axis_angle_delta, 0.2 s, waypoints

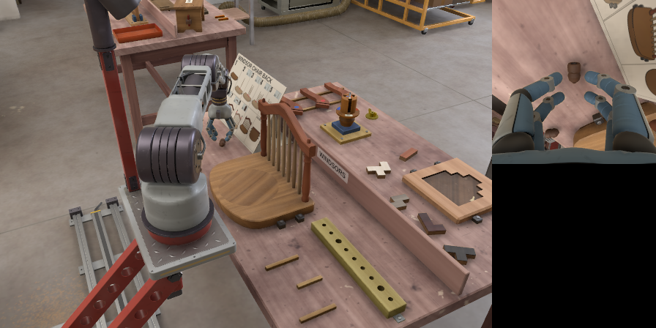R 551 661 56, -1 -2 -100, 86 -51 0, 33, tips 18 -25 147, 18 24 147, -18 25 147, -18 -24 146. Base. Camera -4 -823 1012, 34 75 -57, 91 -42 -2

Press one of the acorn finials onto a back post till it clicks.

position: 0.0 0.0 -2.0; gripper: 3.3; thumb: 0.0 0.0 0.0; index: 0.0 0.0 0.0; middle: 0.0 0.0 0.0; ring: 0.0 0.0 0.0
base: 0.0 0.0 0.0
